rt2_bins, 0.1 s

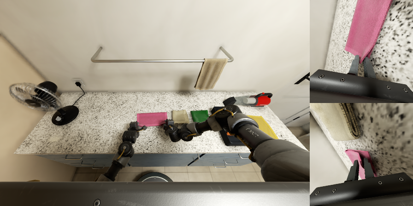R 549 -90 286, 75 15 -65, -66 10 -74, 16. L 528 140 285, 74 -6 -66, -67 -13 -73, 16. Base. Head 0 50. Camera 128 0 1041, 64 0 -77, 0 -100 0

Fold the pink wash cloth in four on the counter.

0 122 126 134 128 128 128 218 123 128 132 128 128 128 219 128 128 128 128 128
